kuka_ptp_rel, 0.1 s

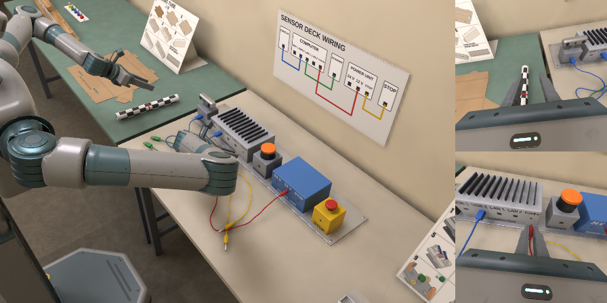R joints 79 35 -113 111 16 -69 -77, 705 -164 66, 76 1 -65, 1 -100 0, 11. L joints 85 65 -108 134 20 -67 -90, 611 318 165, 76 0 -65, 1 -100 0, 45. Torso joints 742. Base. Camera 43 -1052 1100, 43 60 -68, 81 -59 -1

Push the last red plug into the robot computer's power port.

R: GRIP(0.2)
